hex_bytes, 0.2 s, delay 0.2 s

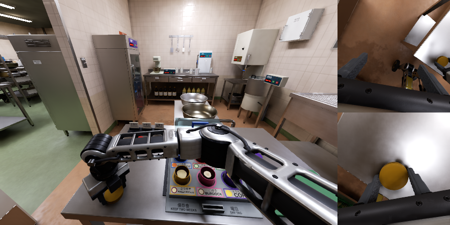R -188 415 223, -8 99 6, 65 0 76, 59. L -445 211 147, -5 99 13, 95 1 33, 110. Base. Camera 430, 0 45 89, 100 0 0

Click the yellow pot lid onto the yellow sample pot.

72692470D7F07B37FF8A3800800800800800800000800800800
